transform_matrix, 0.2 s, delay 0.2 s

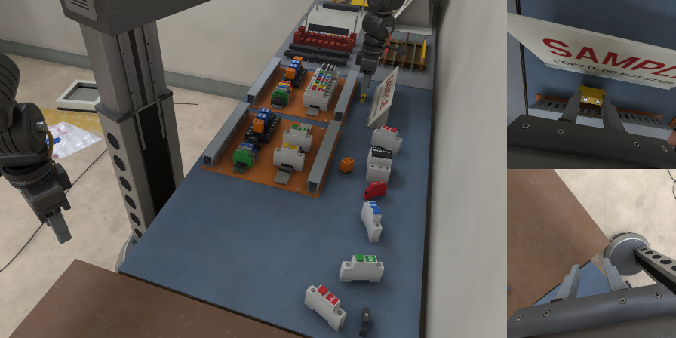R 301 -459 173, 0 0 -100, -99 13 0, 42. L 388 543 45, 0 0 -100, 31 -95 0, 35. Base. Camera 855 -594 712, -48 58 -66, 77 64 1
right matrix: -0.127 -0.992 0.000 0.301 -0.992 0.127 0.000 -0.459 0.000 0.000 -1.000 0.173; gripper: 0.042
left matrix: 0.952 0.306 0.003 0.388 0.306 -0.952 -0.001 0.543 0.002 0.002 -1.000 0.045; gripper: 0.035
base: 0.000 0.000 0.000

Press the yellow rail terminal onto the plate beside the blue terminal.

left matrix: 0.955 0.297 0.003 0.388 0.297 -0.955 -0.001 0.540 0.002 0.001 -1.000 0.067; gripper: 0.023
